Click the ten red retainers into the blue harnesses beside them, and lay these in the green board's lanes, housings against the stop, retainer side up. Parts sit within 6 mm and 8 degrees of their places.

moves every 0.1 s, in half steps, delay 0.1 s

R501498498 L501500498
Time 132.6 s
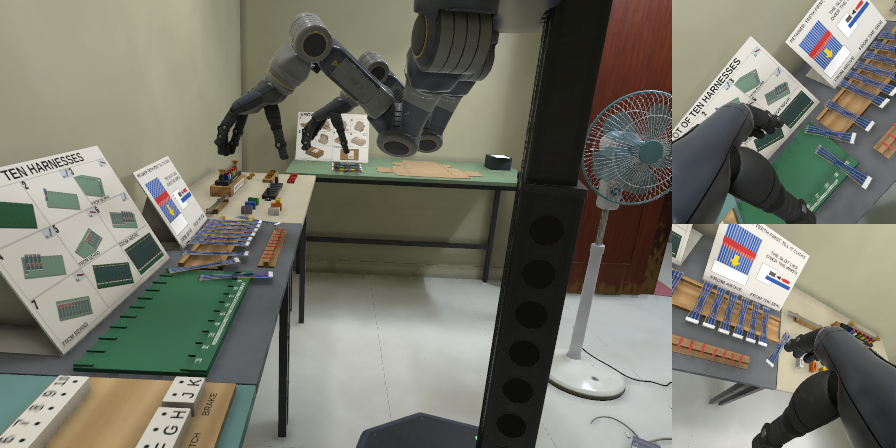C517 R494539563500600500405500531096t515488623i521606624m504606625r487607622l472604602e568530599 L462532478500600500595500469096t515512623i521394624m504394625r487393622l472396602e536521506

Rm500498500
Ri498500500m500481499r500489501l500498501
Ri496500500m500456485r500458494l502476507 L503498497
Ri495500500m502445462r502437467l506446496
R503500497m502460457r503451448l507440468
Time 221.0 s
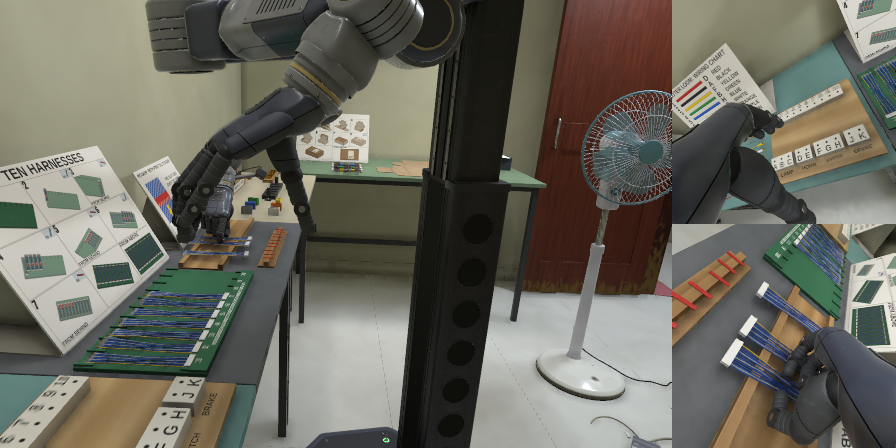C517 R429601541500600500499500400008t518530607i518563608m506544567r490540560l478541554e490513584 L480534363500600500598500520096t515512623i521394624m504394625r487393622l472396602e451486412

R502460486501500504500r500501499e507476512
R503462466e499476510
R503472441499500502500e491488504
R502488416499500502500e480500497
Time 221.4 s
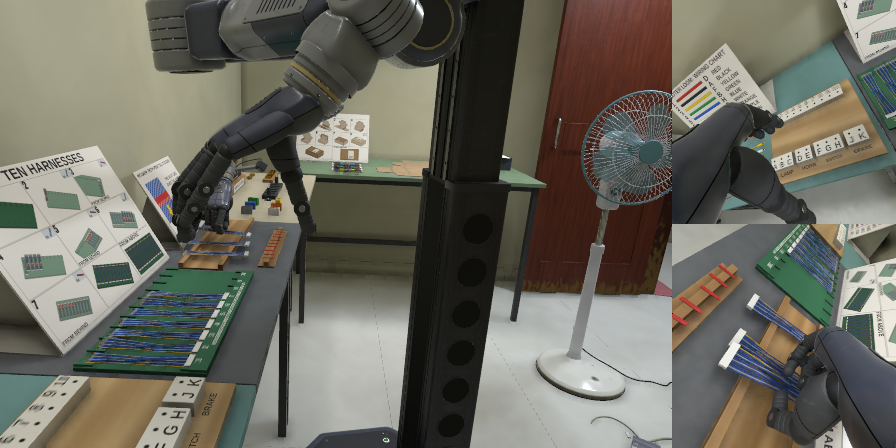C517 R429594536498600500499500400008t518530607i518563608m506544567r490541559l478541554e491509586 L480534363500600500598500520096t515512623i521394624m504394625r487393622l472396602e451486412

R501496403499500502500e470506490
R502498399499500504500e462508486
R502498399e455508484
R504500400e447508480
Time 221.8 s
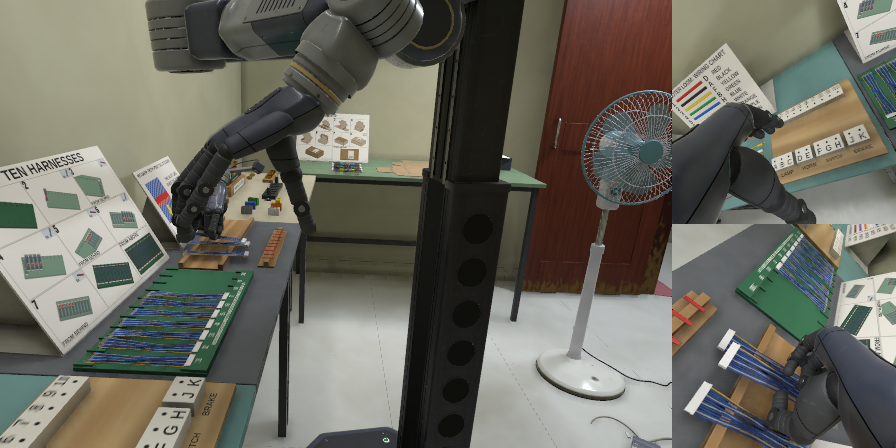C517 R429593515497600500499500400008t518530607i518563608m506544567r490541559l478541554e482510583 L480534363500600500598500520096t515512623i521394624m504394625r487393622l472396602e451486413

R504498400501500504500
R502498399
R502498399
R502498399499502504500e433508455
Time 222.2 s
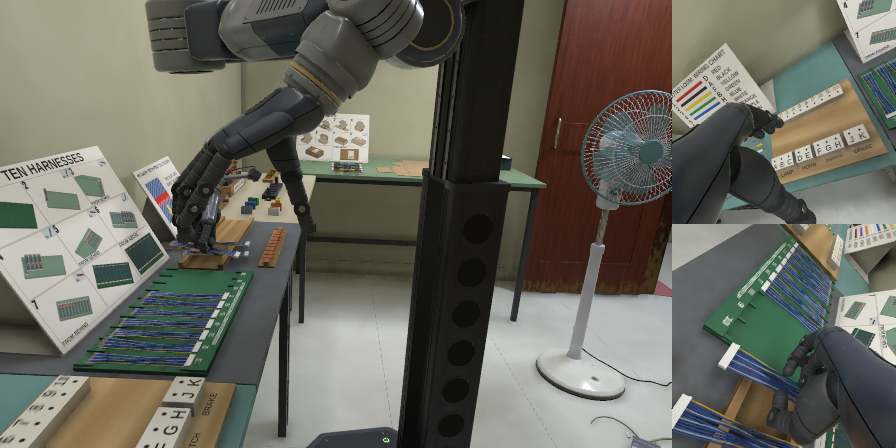C517 R430593493495600501499501400008t518530607i518563608m506544567r490541559l478541554e469512576 L480534363500600500598500520096t515512623i521394624m504394625r487393622l472396602e451486412

R504498402e435506449
R504500408499500504500e442512445
R504512424e460520450
R503528451e478526459
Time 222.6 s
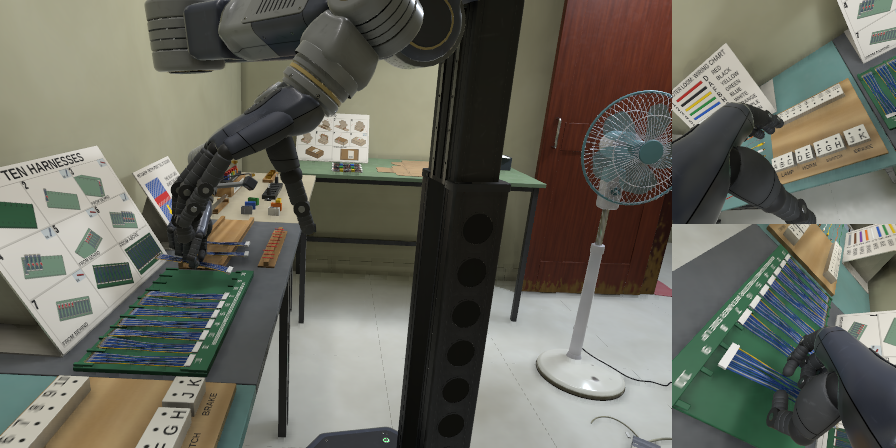C517 R431594472493600500499500400008t518530607i518563608m506544567r490541559l478541554e457515564 L480534363500600500598500520096t515512623i521394624m504394625r487393622l472396602e451486412

R502538476499500504500e493526471
R502538492
R502526499499500504500
R502512501
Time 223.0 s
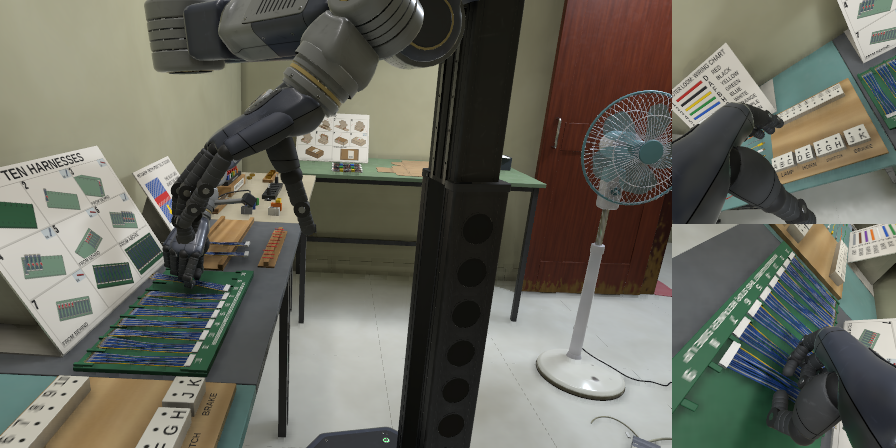C517 R431601467491600500499500400008t518530607i518563608m506544567r490541559l478541554e457519560 L480534363500600500598500520096t515512623i521394624m504394625r487393622l472396602e451486412

hold
hold
hold
R503498497
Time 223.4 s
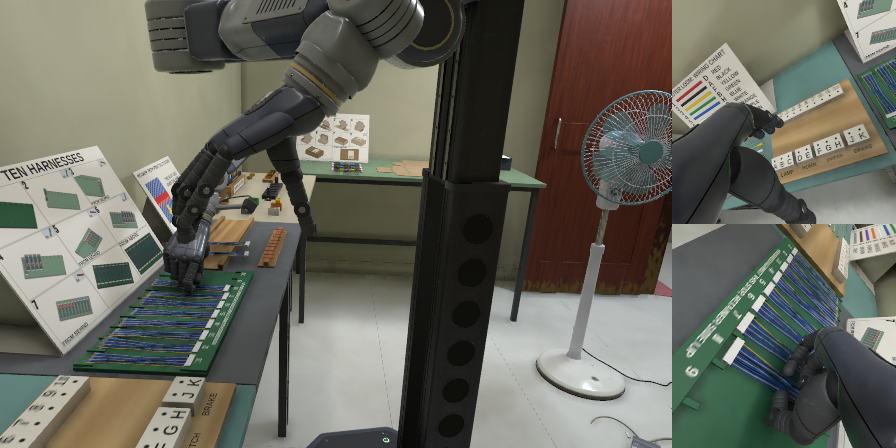C517 R431602467491600500499500400008t518530607i518563608m506544567r490541559l478541554e457520560 L480534363500600500598500520096t515512623i521394624m504394625r487393622l472396602e451486412

R503498495500498500500
R505498495
R506498500
R510500501
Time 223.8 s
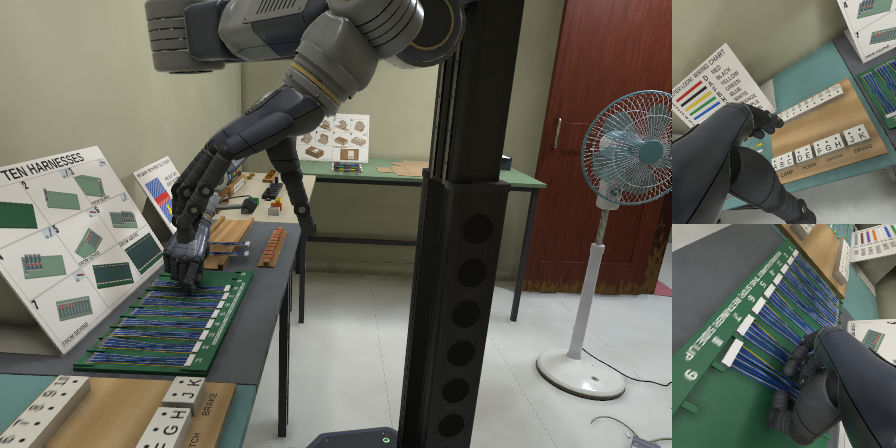C517 R431602466491600500500500400008t518530607i518563608m506544567r490541559l478541554e457520560 L480534363500600500598500520096t515512623i521394624m504394625r487393622l472396602e451486412

R510500503
hold
hold
hold
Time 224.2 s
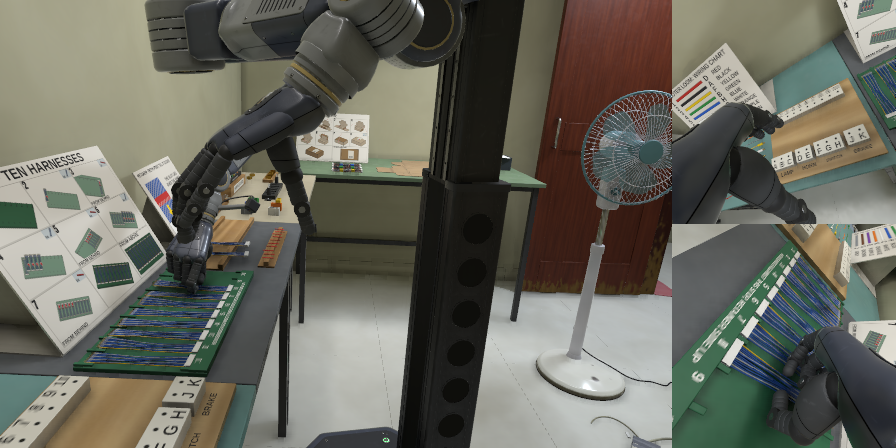C517 R432602467491600500500500400008t518530607i518563608m506544567r490541559l478541554e457520560 L480534363500600500598500520096t515512623i521394624m504394625r487393622l472396602e451486412

hold
R502496501t500501499
R502494501501500498500t500501500i500499500
R502492501t500499500i500501500
R502490501501500498500t500497500i500502500
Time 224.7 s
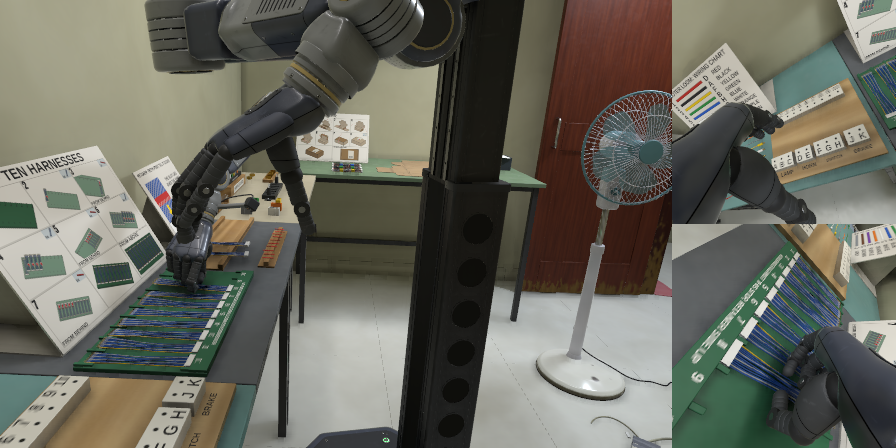C517 R433601467492600500500500400009t518530607i518563608m506544567r490541559l478541554e457519560 L480534363500600500598500520096t515512623i521394624m504394625r487393622l472396602e451486412

R501476504501500498500t500496500i500504500
R501462511499500498500t499496500i499505500m500500503r500500502l500500502
R501466533499500498500t499498500m500500505l500500503
R500476560501500496500i499502499m500500506
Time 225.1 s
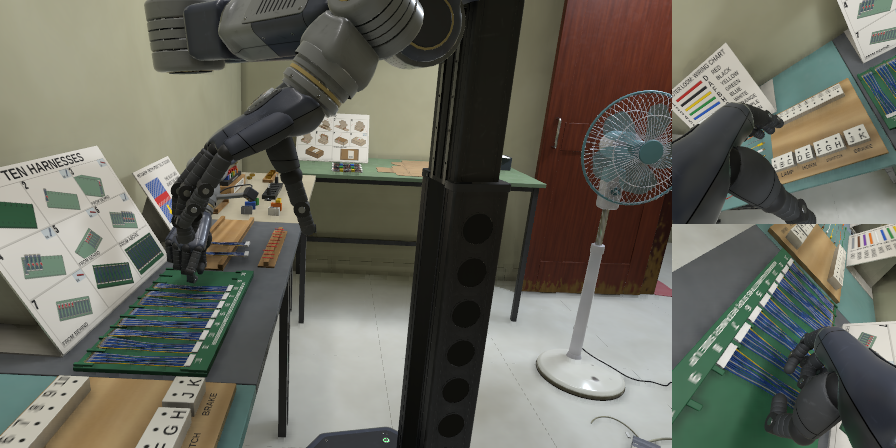C517 R432595470493600500500500400016t517525607i517568608m506544569r490541561l478541555e458516564 L480534362500600500598500520096t515512623i521394624m504394625r487393622l472396602e451486412

R499488582r500500502e538476550
R497496595m500500503l500500502e551480551
R500500599499500498500r500500502e560488547
R500500599499500496500r500500502
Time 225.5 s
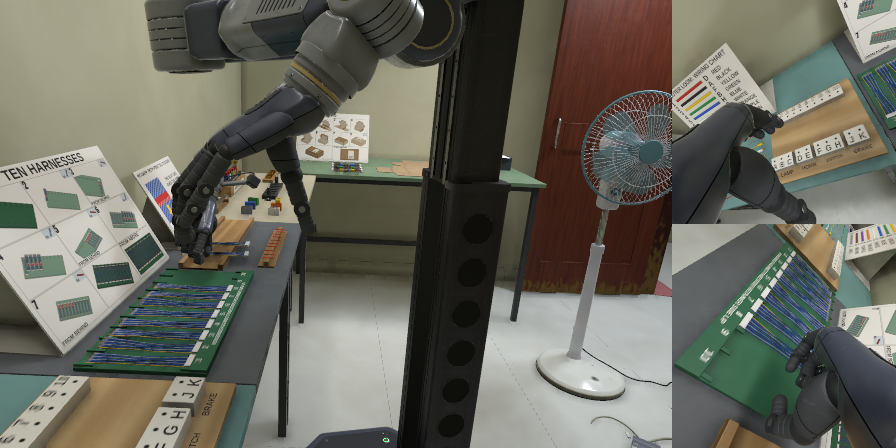C517 R431594490495600500500500400016t517525607i517569608m506543574r490541563l478541558e469512576 L480534363500600500598500520096t515512623i521394624m504394625r487393622l472396602e451486412

R498500599r500500502l501499501
R496500598501500498500
R498500599501500496500r500499501e546490523
R498500599r500499501l500499501e538488519
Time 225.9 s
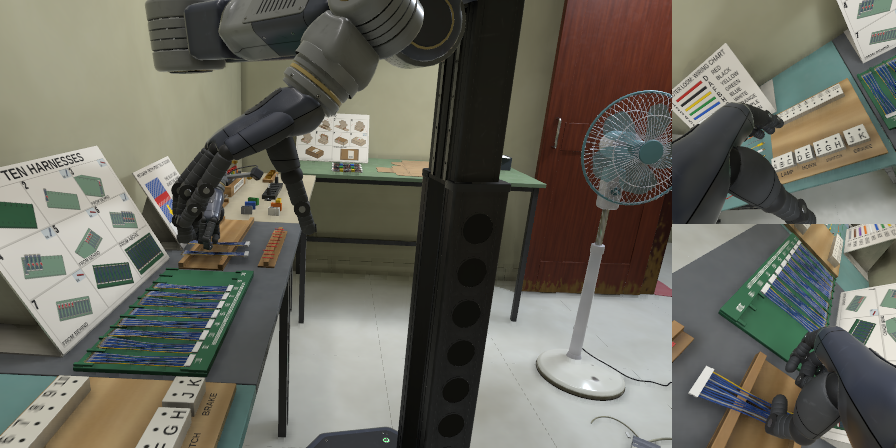C517 R430594512497600499499499400016t517525607i517569608m506543574r490541565l479540559e482511583 L480534363500600500598500520096t515512623i521394624m504394625r487393622l472396602e451486412

R497500595e534494513
R498504584501502496500e525498509
R501516558e510504501
R500522531
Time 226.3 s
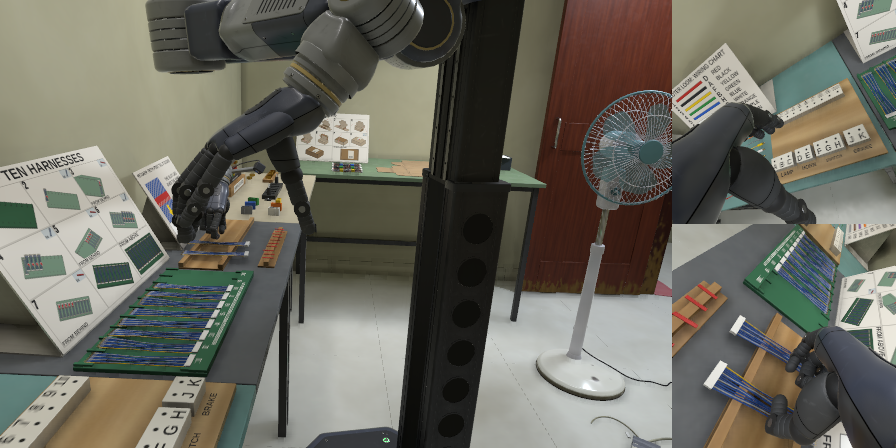C517 R429596530499600499498499400016t517525607i517569608m506543574r490540566l478539560e489510585 L480534363500600500598500520096t515512623i521394624m504394625r487393622l472396602e451486412

R501516511
hold
hold
hold
R502506499
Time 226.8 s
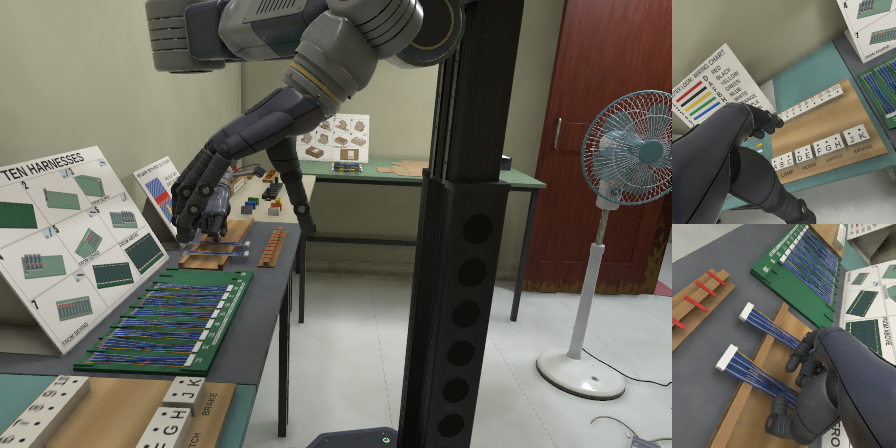C517 R429598531500600500499500400016t517525607i517569608m506543574r490540566l478539560e489511584 L480534363500600500598500520096t515512623i521394624m504394625r487393622l472396602e451486412

R502514501
R500516500501502498500
R501514498
hold
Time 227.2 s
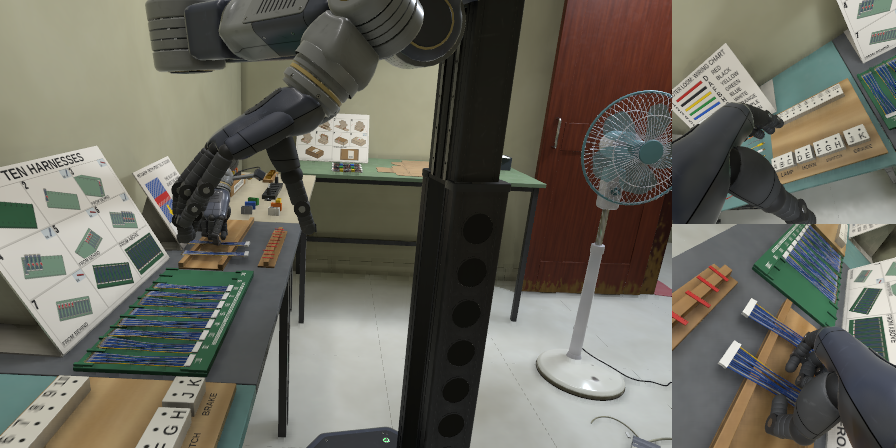C517 R429601531501600500498500400016t517525607i517569608m506543574r490540566l478539560e488513583 L480534363500600500598500520096t515512623i521394624m504394625r487393622l472396602e451486412

hold
hold
Rt501505500i501495500
hold
Ri500495500
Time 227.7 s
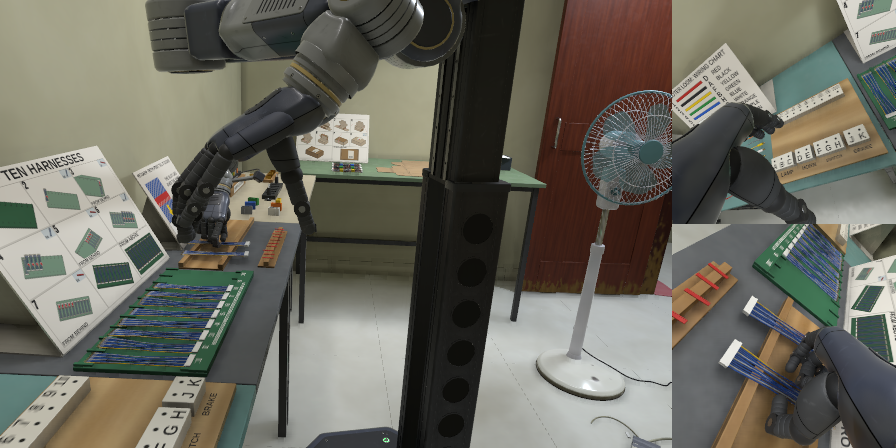C517 R429601531500600500498500400012t517527607i518566608m506543574r490540566l478539560e488513583 L480534363500600500598500520096t515512623i521394624m504394625r487393622l472396602e451486412

Ri500496500
Rt500501500
Rt499498500i500499500
R502500501t500500498i501498498m500500498r500500499l501500499
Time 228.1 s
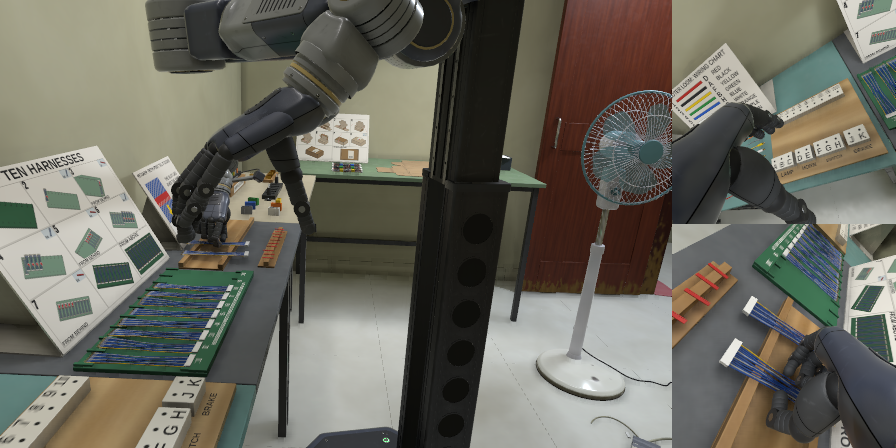C517 R429601531500600500498500400009t518529607i518563608m506543574r490540566l478539560e488513583 L480534363500600500598500520096t515512623i521394624m504394625r487393622l472396602e451486412

Rt500502498i501496498m500500497r500500497l501500497
Rt500503499m500500497
R502498499m500500497r500500497l501500497
Rm500500497r500500497l500500498
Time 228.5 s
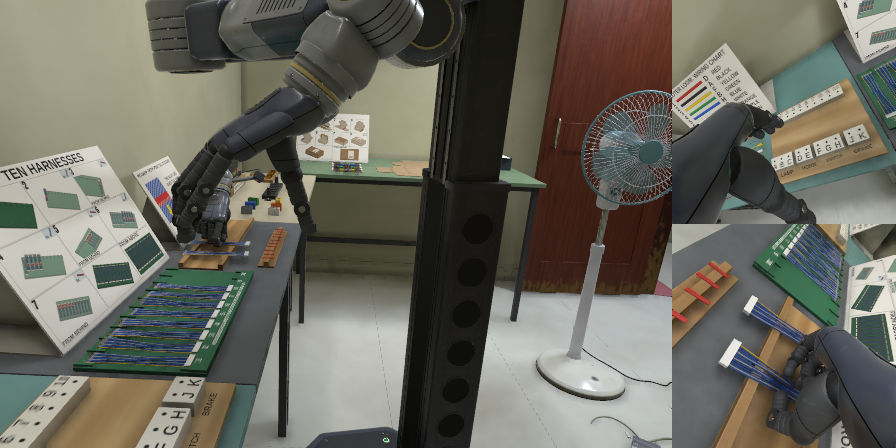C517 R429602532500600500498500400009t518529607i518563608m506544571r490540563l479539557e488514583 L480534363500600500598500520096t515512623i521394624m504394625r487393622l472396602e451486412

Rm500500497l500501498
Rm500500497r500501498
R502488499
R503466497501500502500l500501499
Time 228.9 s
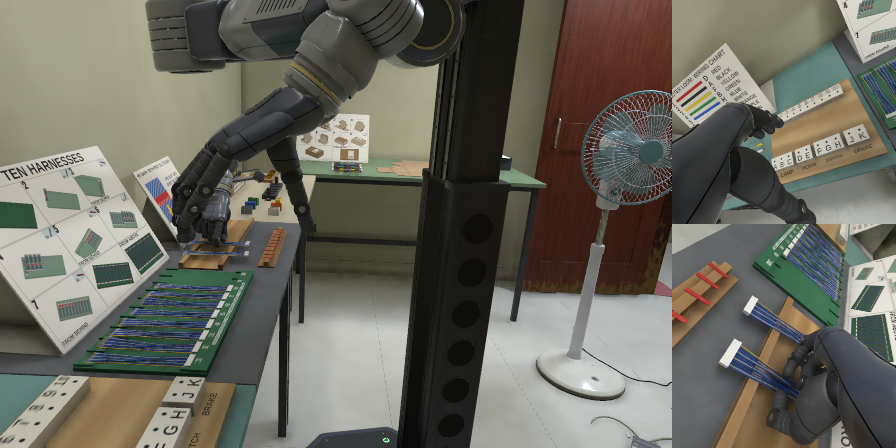C517 R429601532501600500498500400008t518529607i518563608m506544567r490541560l479540555e488513583 L480534363500600500598500520096t515512623i521394624m504394625r487393622l472396602e451486412

R502456484501500504500
R502464461e492480508
R503476436499500504500e477488500
R501488411e465500491
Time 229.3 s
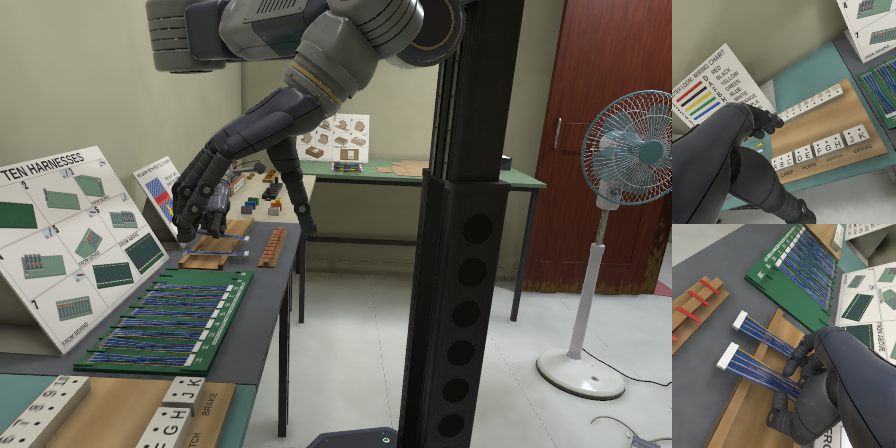C517 R429594526498600500498500400008t518529607i518563608m506544567r490541560l478541554e487509585 L480534363500600500598500520096t515512623i521394624m504394625r487393622l472396602e451486412

R502496399501500504500e453504483
R503500395e444506479
R503498395499500504500e439506473
R503498395499500504500e435506466
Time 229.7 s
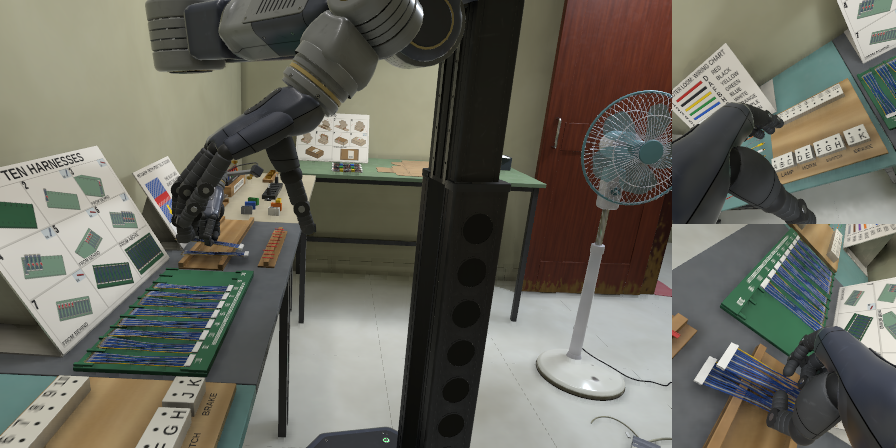C517 R430593504496600501498501400008t518530607i518563608m506544567r490541560l478541554e475510580 L480534363500600500598500519096t515512623i521394624m504394625r487393622l472396602e451486413

R503498397e432506459
R504500402499500504500e434508453
R503510418
R502526445499502504500
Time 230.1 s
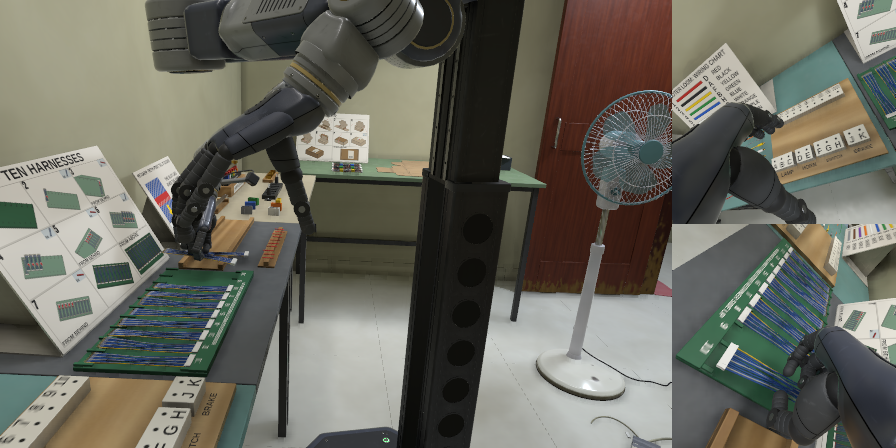C517 R430593482494600500498500400008t518530607i518563608m506544567r490541560l478541554e462512570 L480534363500600500598500520096t515512623i521394624m504394625r487393622l472396602e451486412

R502538469499502504500
R503540490501500504500
R502528501
R504512501499500502500
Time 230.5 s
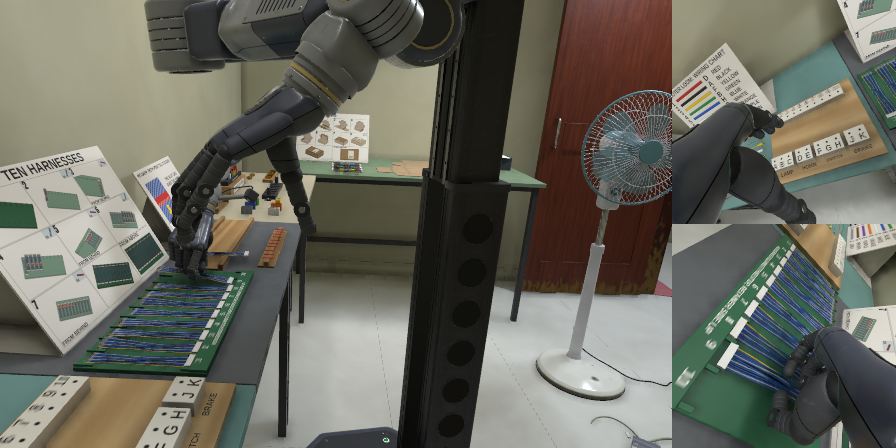C517 R431601476492600501498501400008t518530607i518563608m506544567r490541560l478541554e461517566 L480534363500600500598500520096t515512623i521394624m504394625r487393622l472396602e451486412

hold
hold
hold
R504500499
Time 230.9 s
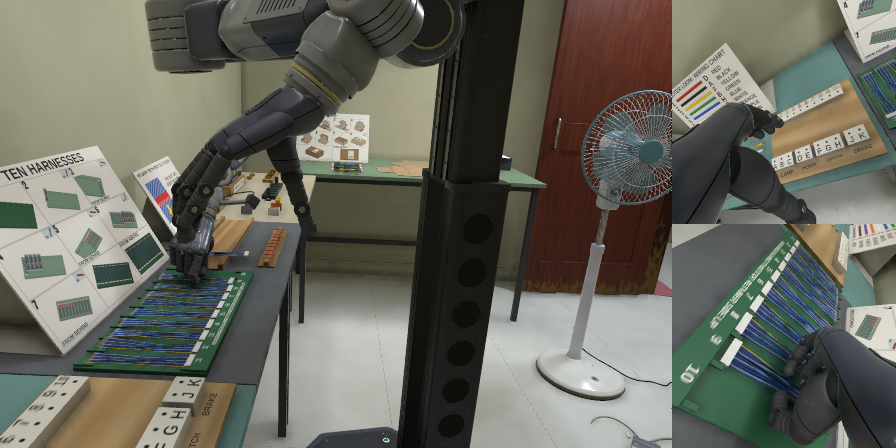C517 R431602476491600500497500400008t518530607i518563608m506544567r490541560l478541554e461517566 L480534363500600500598500520096t515512623i521394624m504394625r487393622l472396602e451486412

R509500498
R511500497
R509498498499498502500
R506498500
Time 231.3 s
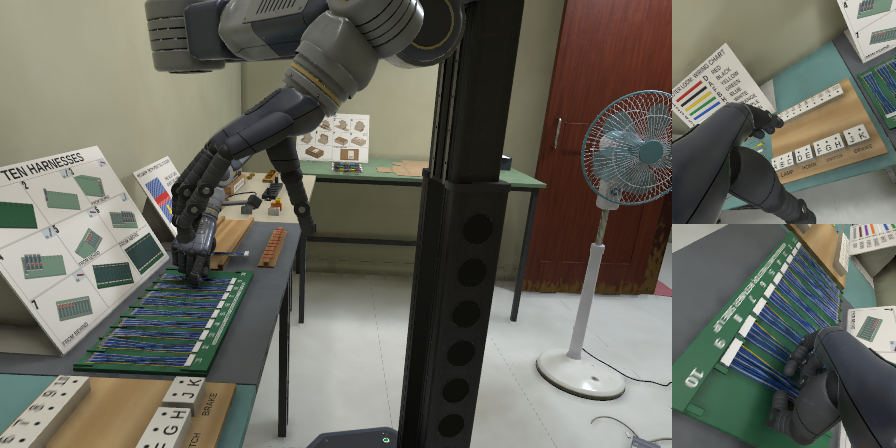C517 R432602476491600500498500400008t518530607i518563608m506544567r490541560l478541554e462517566 L480534363500600500598500520096t515512623i521394624m504394625r487393622l472396602e451486412

R504500501500500500500
hold
hold
hold
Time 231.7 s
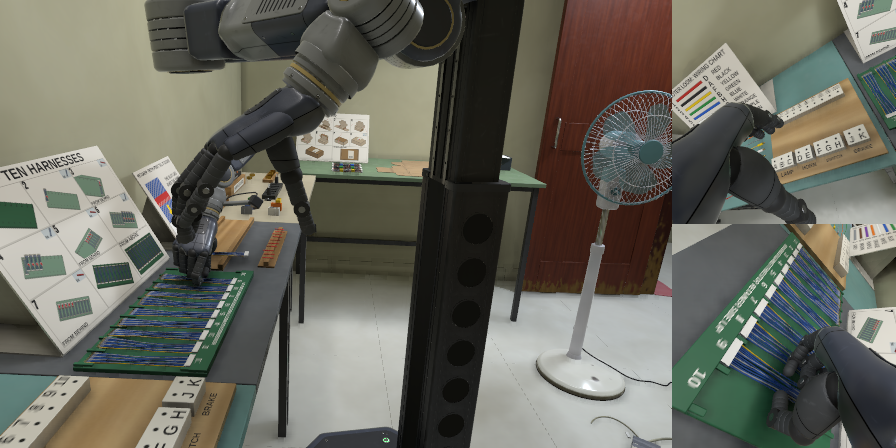C517 R432602476491600500498500400008t518530607i518563608m506544567r490541560l478541554e462517566 L480534363500600500598500520096t515512623i521394624m504394625r487393622l472396602e451486412

hold
R502496501501500498500t500501499i500498499
R502492501t501500500i500499500
R502492501501500498500t500498500i500502500
R502490501499500496500t500497500i500503500
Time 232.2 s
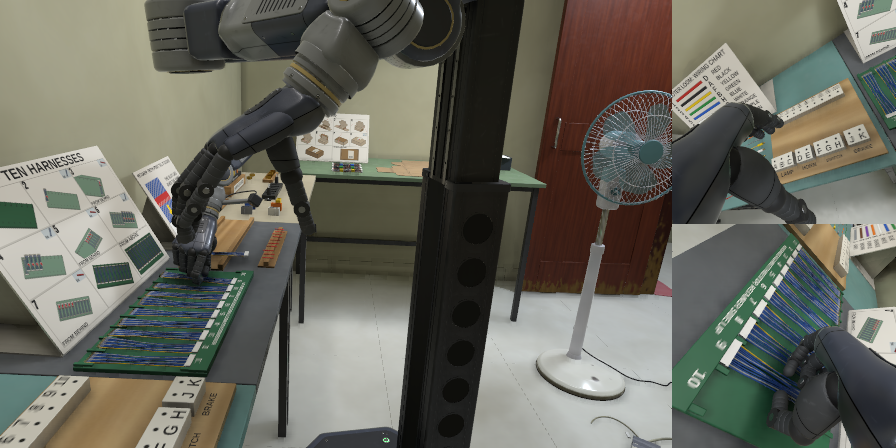C517 R433601476492600501498500400009t518529607i518563608m506544567r490541560l478541554e462517566 L480534363500600500598500520096t515512623i521394624m504394625r487393622l472396602e451486412

R501474504t499495500i499505500m500500501r500500501l500500501
R500460515501498498500t499497500i499504500m500500504r500500502l500500502e495472517
R501464542501496496500m500500505r500498503l500500503e513470530
R502478571499496496500m500500505r500498503l500500502e539480541
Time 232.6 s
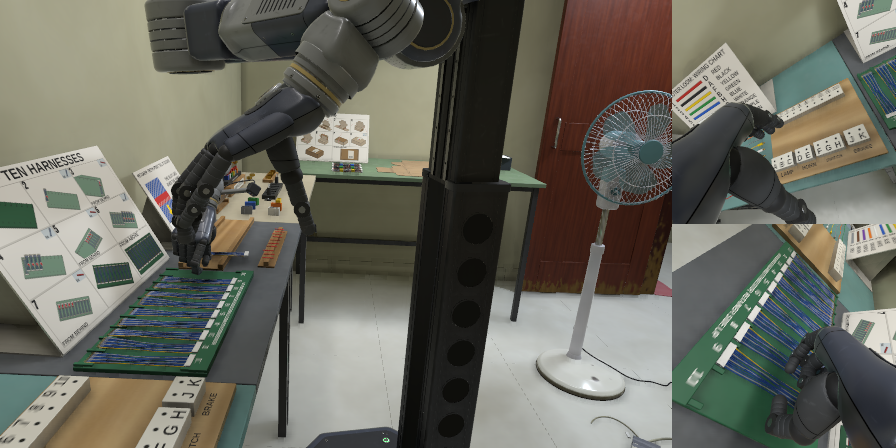C517 R432595481495600501500501400016t517525607i517568608m506543570r490540562l478541556e462512571 L480534363500600500598500520096t515512623i521394624m504394625r487393622l472396602e451486412

R502490594499494496500m500500504r500499503l500500502e558488547
R503498604499492496500e563494542
R501500604501492496500r500501502l501498502e560496533
R501504596501492496500e548496523
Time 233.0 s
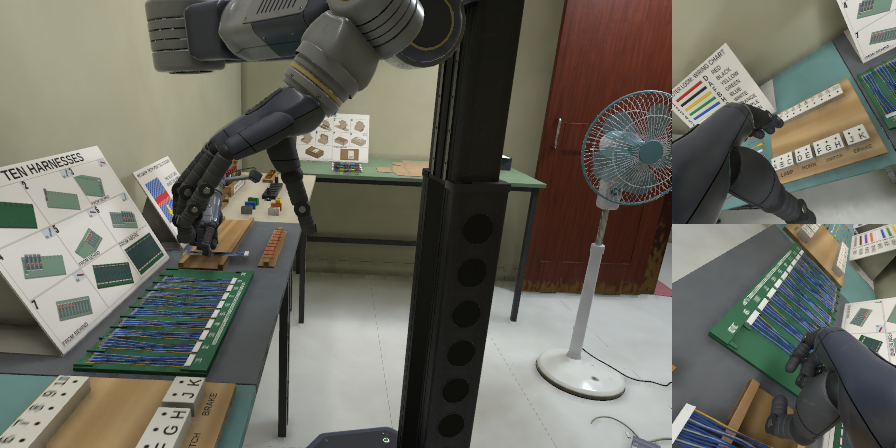C517 R432594502498600500504500400016t517525607i517568608m506543574r490539565l478540558e476510580 L480534363500600500598500520096t515512623i521394624m504394625r487393622l472396602e451486412

R503516567l500499501e528504510
R502524538501498496500l500500501
R502518515
hold
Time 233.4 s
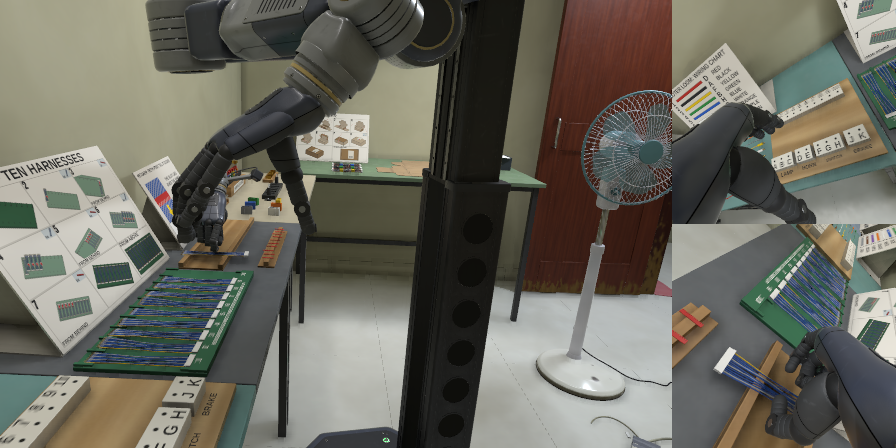C517 R432598513500600500507500400016t517525607i517568608m506543574r490540566l479539560e480512581 L480534363500600500598500520096t515512623i521394624m504394625r487393622l472396602e451486412

hold
hold
R502506501
R502514501
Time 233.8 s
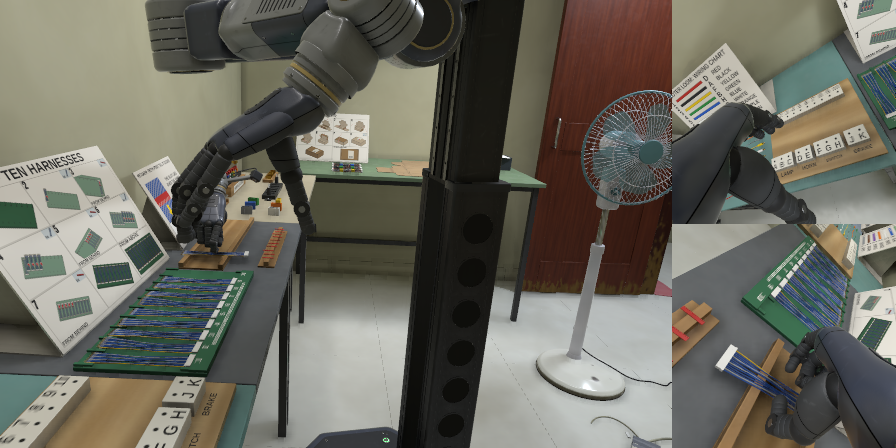C517 R432598513500600500507500400016t517525607i517568608m506543574r490540566l479539560e480512581 L480534363500600500598500520096t515512623i521394624m504394625r487393622l472396602e451486412

R502516501500502500500
R502514501
R502508501
hold
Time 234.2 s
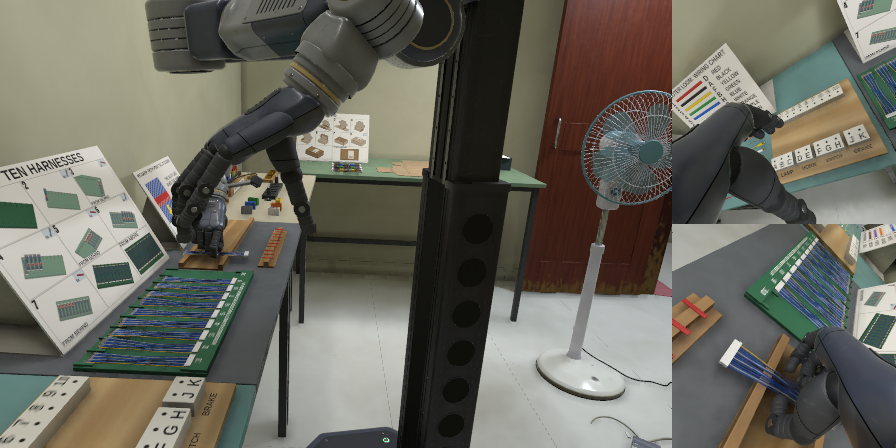C517 R432601513500600500506500400016t517525607i517568608m506543574r490540566l479539560e480514580 L480534363500600500598500520096t515512623i521394624m504394625r487393622l472396602e451486412

hold
Rt501505500i501496500
Ri501495500
Ri501495500
Rt500502500i500496500
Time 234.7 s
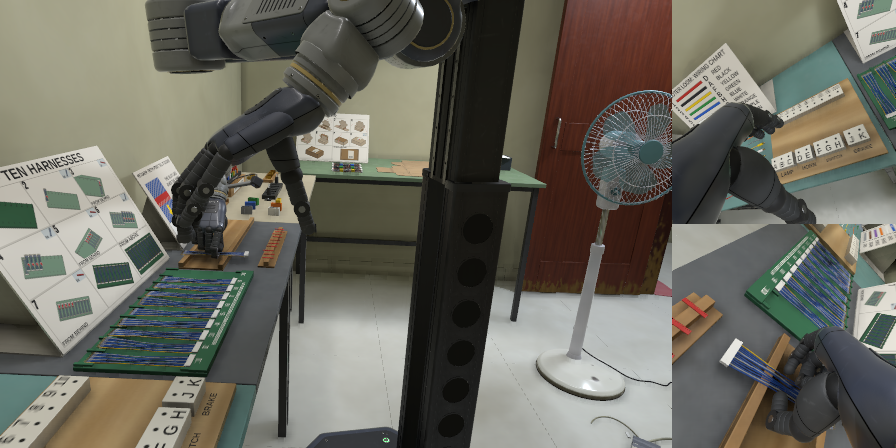C517 R432601513500600500506500400009t518529607i518564608m506543574r490540566l479539560e480514580 L480534363500600500598500520096t515512623i521394624m504394625r487393622l472396602e451486412

hold
Rt500498499i500499499
Rt500500498i501497498m500500498r500501498l500500498
Rm500500497r500500497l501500497
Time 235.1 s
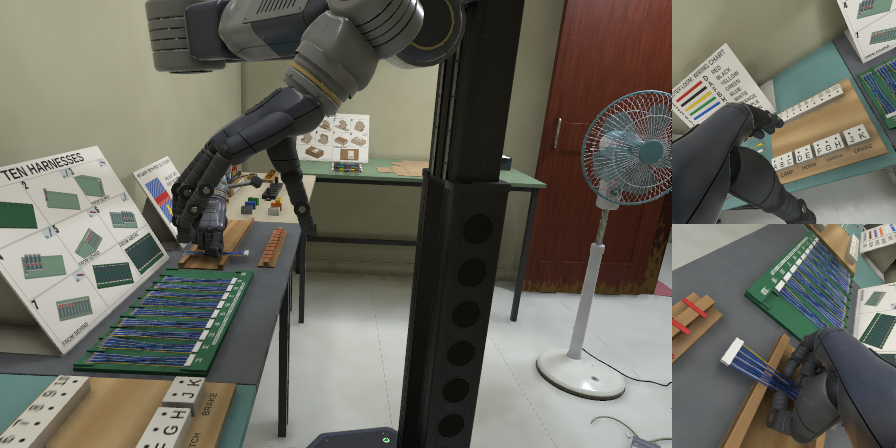C517 R432601513500600500506500400009t518528606i518562607m506543574r490540565l479539559e480514580 L480534363500600500598500520096t515512623i521394624m504394625r487393622l472396602e451486412

Rt500503499i500497499m500500497
Rm500500497r500500497l501500497
Rm500500497
Rt500501499m500500497r499501498
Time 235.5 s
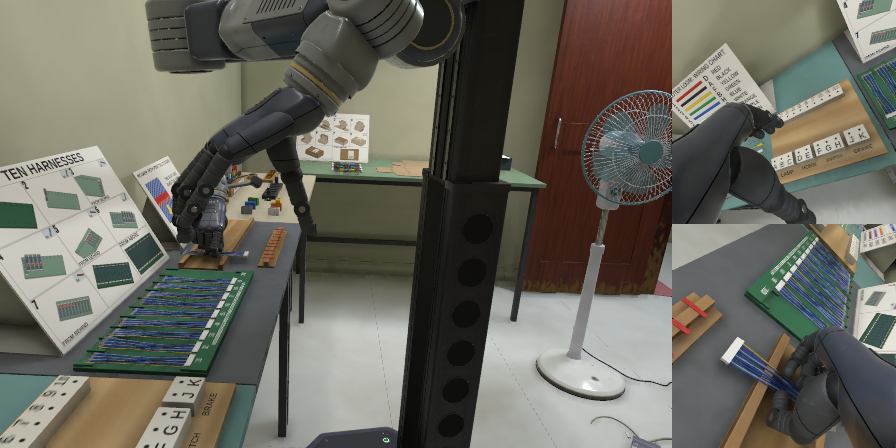C517 R432601513500600500506500400008t518530606i518563608m506543569r491540561l479539556e480514580 L480534363500600500598500520096t515512623i521394624m504394625r487393622l472396602e451486412

Rm500500497r499501498l500501499
R502496499
R502480499501500502500
R501464496501500504500i501496498m500501500r500501499l500501499
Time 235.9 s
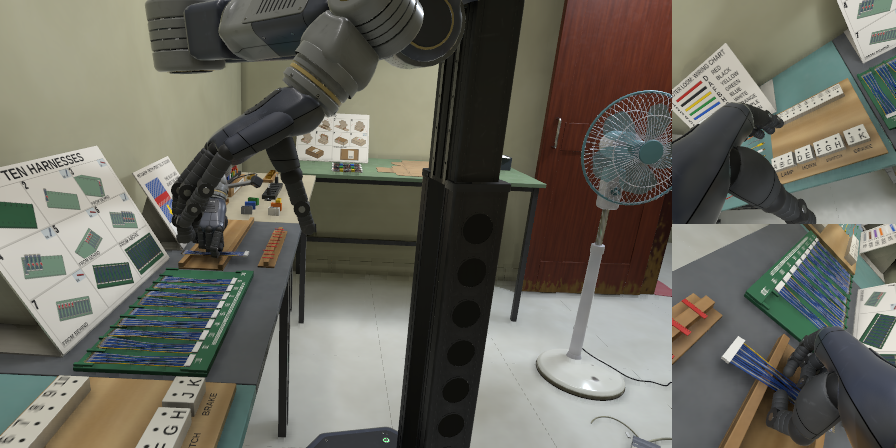C517 R432600513500600500506500400008t518530606i518562608m506543566r490541560l479540555e481513581 L480534363500600500598500520096t515512623i521394624m504394625r487393622l472396602e451486412

R501460480498500506500e494478509
R501466459498502506500
R499480435
R496492416501500504500
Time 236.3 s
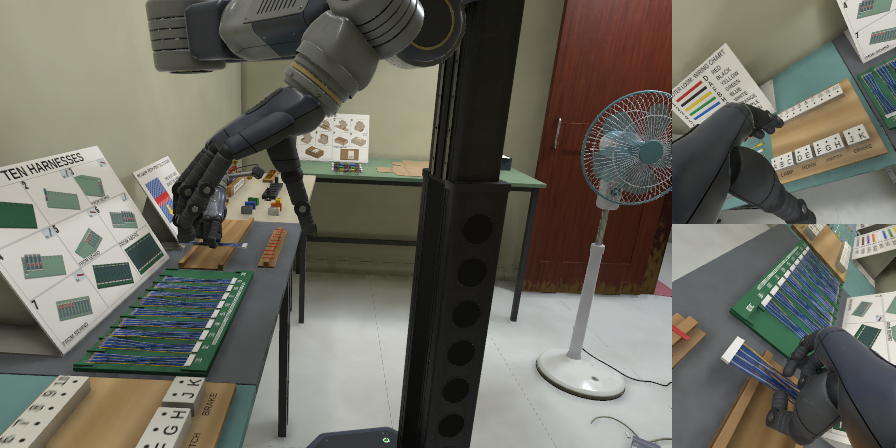C517 R432593504496600500505500400008t518530606i518562608m506544567r490542559l478541554e477510581 L480534363500600500598500520096t515512623i521394624m504394625r487393622l472396602e451486412

R495500410500500506500e440506467
R497506418498502506500e443504466
R499520444499502504500e463514469
R503534468501500504500
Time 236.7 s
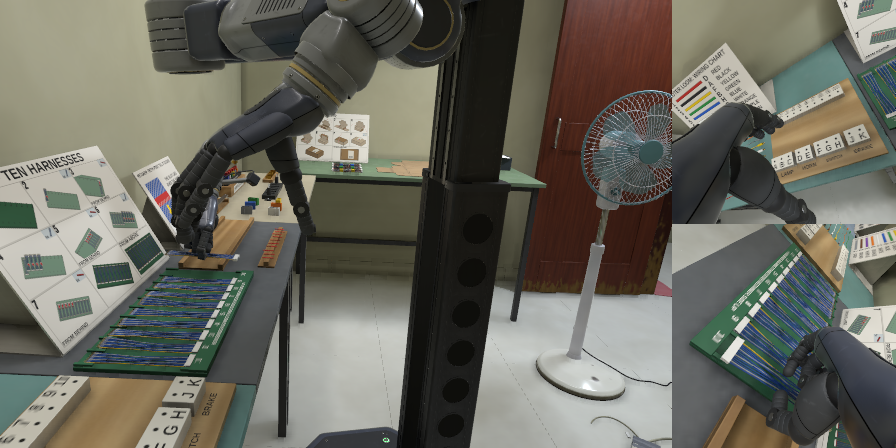C517 R431595487493600500504500400009t518530606i518562608m506544567r490542559l478541554e466511574 L480534363500600500598500519096t515512623i521394624m504394625r487393622l472396602e451486412

R504538486500500506500
R503534497498500506500
R502520501
hold
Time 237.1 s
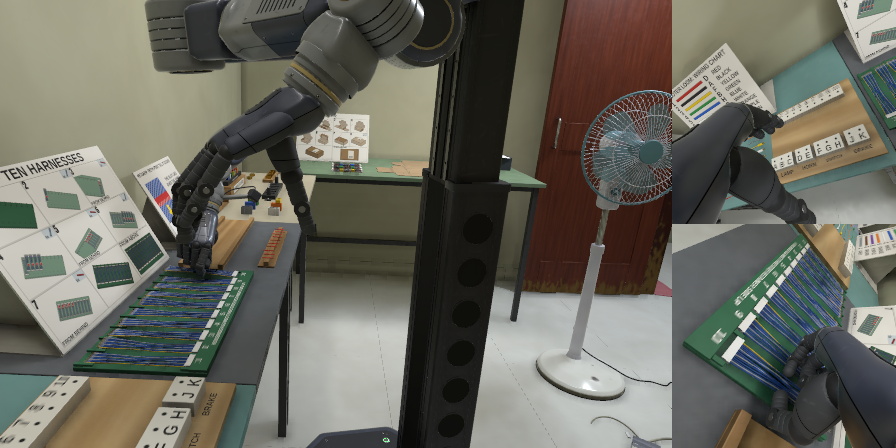C517 R431602486490599500504500400009t518530606i518562608m506544567r490542559l478541554e467516571 L480534363500600500598500520096t515512623i521394624m504394625r487393622l472396602e451486412

hold
hold
R506498500
R509498498
R511498499
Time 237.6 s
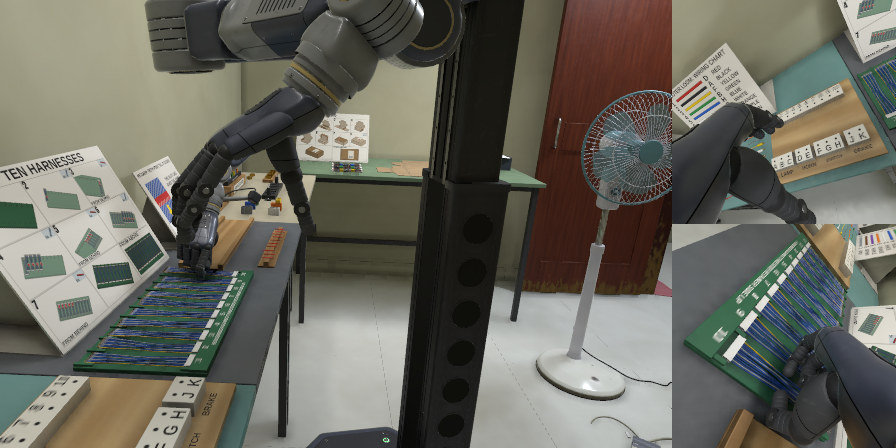C517 R431602486490599500505500400009t518530606i518562608m506544567r490542559l478541554e467516571 L480534363500600500598500520096t515512623i521394624m504394625r487393622l472396602e451486412

R511500499
R506500500
Rt498501499
hold
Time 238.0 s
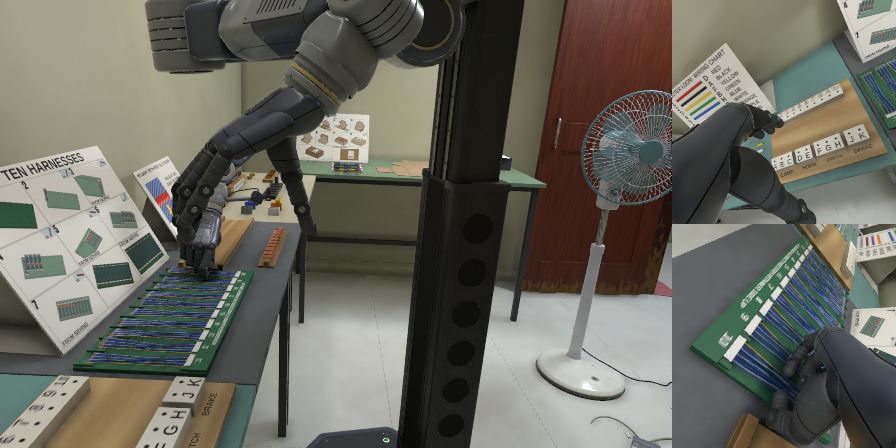C517 R432602486490599500504500400008t518530606i518562608m506544567r490542559l478541554e467516572 L480534363500600500598500520096t515512623i521394624m504394625r487393622l472396602e451486412

hold
R502496501t500501500i500498499
R500494500t501500500i500499500
R500492500501500498500t501498500i500502500
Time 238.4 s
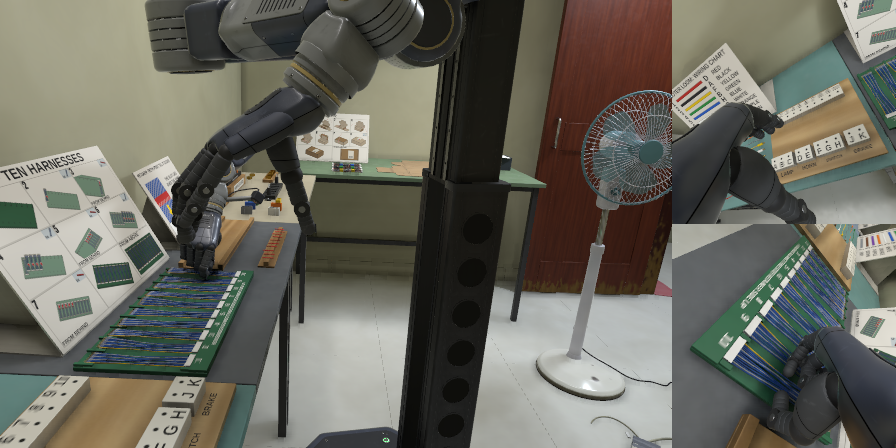C517 R433602486490599500505500400009t517529607i518562608m506544567r490542559l478541554e467516572 L480534363500600500598500520096t515512623i521394624m504394625r487393622l472396602e451486412

R502488501t500496501i500503500
R501474502501502498500t500496500i500505500
R500460506501506498500t499498500i499505500m500499503r500500502l500500502e494472513
R499462520499514498500m500499505r500500503l500500503e506470522
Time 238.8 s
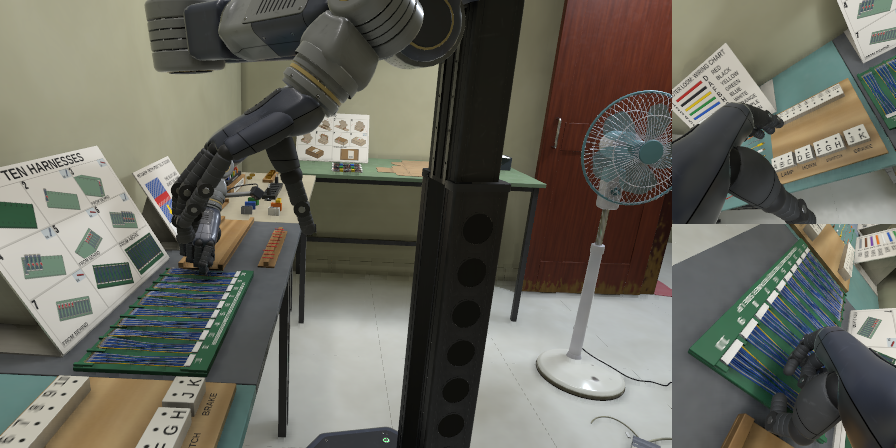C517 R432598486491600500503500400014t518525607i518566608m506544567r490542559l478541554e466512574 L480534363500600500598500520096t515512623i521394624m504394625r487393622l472396602e451486412

R495472534499524498500m500500505r500501503
R492482545501532498500m500500504r500500502
R493490550501534498500r500500502l500500501
R492494552499536498500m500500502l500500501
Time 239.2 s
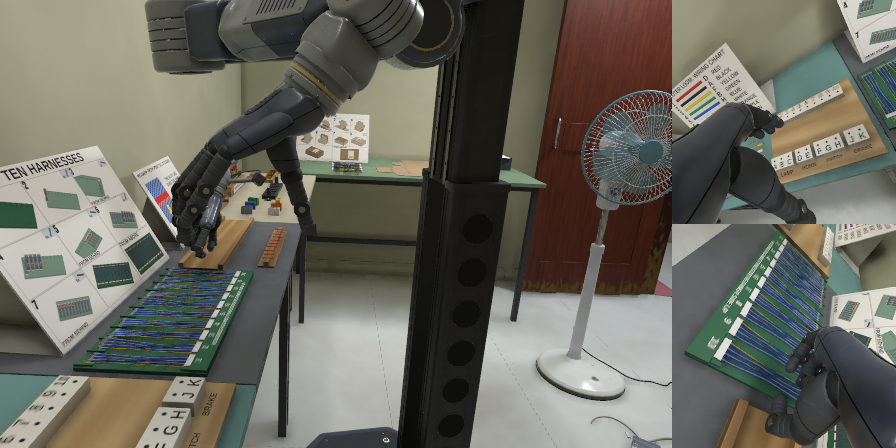C517 R431592494493600501484500401015t517525607i517569608m506544573r490542563l478541557e473507580 L480534363500600500598500520096t515512623i521394624m504394625r487393622l472396602e451486412

R492494552499536498500r500500502
R492494552501536498500l500499501
R492494552501538498500r500499501
R492494552499538498500r500499501
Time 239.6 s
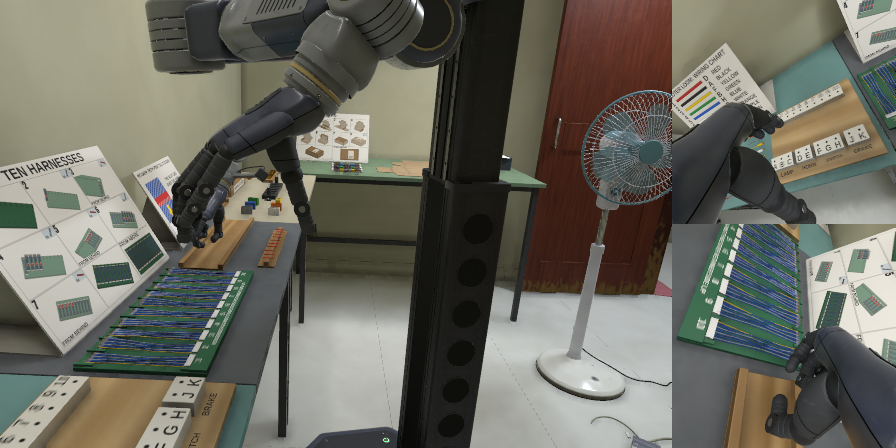C517 R428591506495600502457500410016t517525607i517569608m506544574r490542565l478540558e484507585 L480534363500600500598500520096t515512623i521394624m504394625r487393622l472396602e451486412

R492494552499536498500l501500501
R490494553501536498500r500499501
R490492551500536500500l501499501
R492492552498536499500
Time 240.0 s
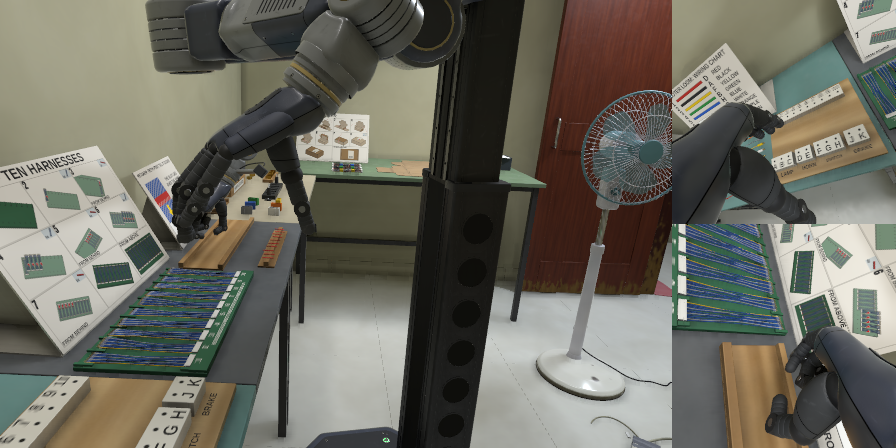C517 R426590517498600502434500425016t517525607i517569608m506544574r490540566l479540559e496509587 L480534363500600500598500520096t515512623i521394624m504394625r487393622l472396602e451486412

R492494552499536498500
R493494550499536498500
R493494548498534499500
R494496538500526500500
